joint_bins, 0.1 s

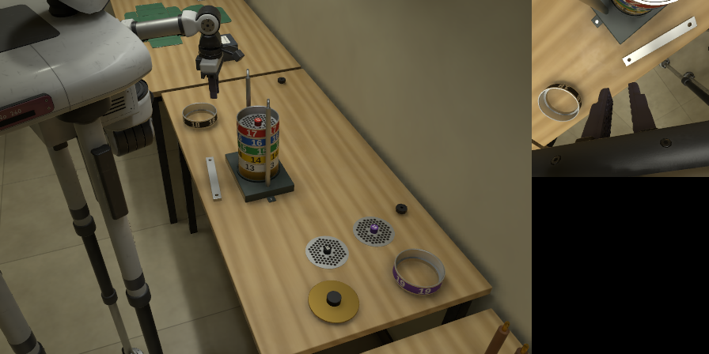R joints -86 98 75 123 75 98 7, 596 154 260, 0 -1 -100, -72 -69 1, 21. Torso joints 664. Base. Camera -131 -947 1034, 49 58 -65, 76 -64 0

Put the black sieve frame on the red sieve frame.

123 123 134 124 137 127 151 41 128 128 128 128
